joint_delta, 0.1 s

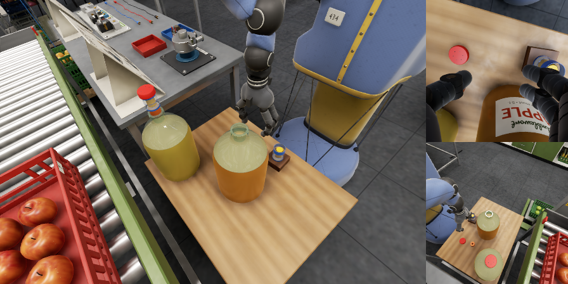R joints 119 22 -118 132 -60 10 94, 534 -29 149, 0 1 -100, -21 98 1, 70, tips 0 -47 176, 15 45 178, -15 45 179. Torso joints 458. Camera 913 325 708, -30 -55 -78, -79 60 -12

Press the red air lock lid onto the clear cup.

R490542466508498470439499t500500500i500500500m500500500
